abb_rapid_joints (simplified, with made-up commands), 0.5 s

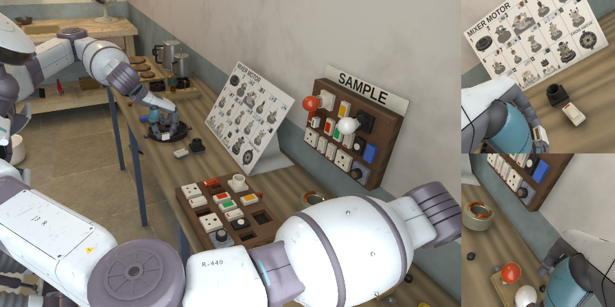R joints 127 63 -85 58 110 -66 -39, 869 -623 115, 1 1 -100, 87 50 1, 32, tips 21 21 153, 21 94 155, 9 54 93. L joints 130 59 -93 140 55 -87 88, 597 162 73, 0 0 -100, -100 -10 0, 10, tips 21 -36 153, 23 -80 155, 9 -54 82. Torso joints 293. Camera 314 -902 686, 39 74 -54, 90 -44 4
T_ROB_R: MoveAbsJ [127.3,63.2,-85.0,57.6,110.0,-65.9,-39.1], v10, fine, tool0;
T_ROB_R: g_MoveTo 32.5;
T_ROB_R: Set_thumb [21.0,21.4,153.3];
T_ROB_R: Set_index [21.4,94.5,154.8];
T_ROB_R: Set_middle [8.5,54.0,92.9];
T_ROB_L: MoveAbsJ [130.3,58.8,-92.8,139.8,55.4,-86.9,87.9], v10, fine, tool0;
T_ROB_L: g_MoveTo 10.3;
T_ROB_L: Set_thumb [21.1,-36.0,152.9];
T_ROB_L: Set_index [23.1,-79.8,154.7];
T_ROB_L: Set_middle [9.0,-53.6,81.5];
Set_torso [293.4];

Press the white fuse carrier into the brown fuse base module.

T_ROB_R: MoveAbsJ [127.3,63.2,-85.0,57.7,110.0,-65.9,-39.0], v10, fine, tool0;
T_ROB_R: g_MoveTo 32.4;
T_ROB_R: Set_thumb [21.1,21.1,153.3];
T_ROB_R: Set_index [21.2,94.8,154.8];
T_ROB_R: Set_middle [8.5,54.6,92.5];
T_ROB_L: MoveAbsJ [132.0,39.1,-90.6,132.4,59.0,-93.4,95.9], v300, fine, tool0;
T_ROB_L: g_MoveTo 0.0;
T_ROB_L: Set_thumb [23.6,-59.0,145.5];
T_ROB_L: Set_index [26.7,-57.1,147.0];
T_ROB_L: Set_middle [8.8,-54.2,79.8];
